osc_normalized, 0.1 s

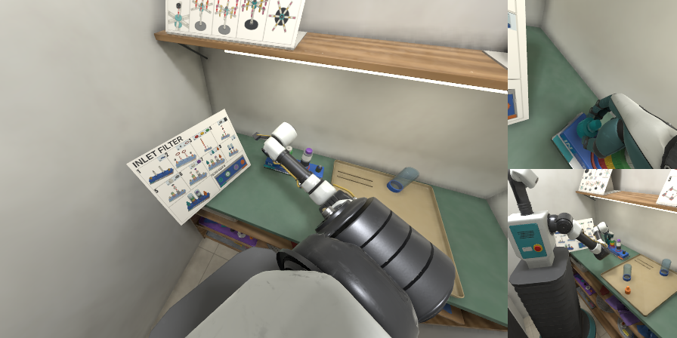R 460 -496 76, 0 1 -100, 77 -64 -1, 27, tips 15 25 124, 24 68 125, 6 67 125, -10 43 56, -22 42 51. Base. Head -38 50. Camera 57 -53 669, 50 -39 -77, -62 -79 1

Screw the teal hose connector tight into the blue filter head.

[-0.001, 0.003, -0.001, -0.001, 0.000, -0.241, 0.74, 0.000, 0.000, 0.000, 0.000, 0.000, 0.000, 0.000, 0.000, 0.000, 0.000, 0.000, 0.000, 0.000, 0.000, 0.000, 0.000, 0.000, 0.000, 0.000, 0.000]
